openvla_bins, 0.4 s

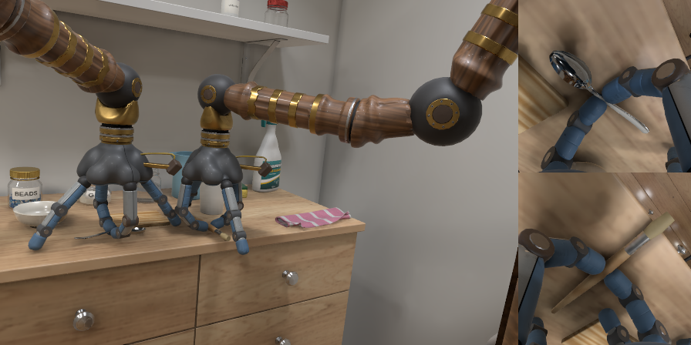R -106 121 884, -9 98 19, -82 4 -57, 7, tips 0 -13 163, 134 0 168, 0 13 163, -135 0 167. L -278 121 797, -9 98 18, 69 19 -70, 1, tips 0 10 162, 136 0 166, 0 -11 163, -137 0 165. Camera 295, 9 -98 -18

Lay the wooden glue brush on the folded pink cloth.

130 111 124 128 128 128 0 128 128 128 127 128 129 128 128 128 130 128 129 130 111 125 128 128 128 0 128 128 128 123 128 132 128 128 128 136 128 133
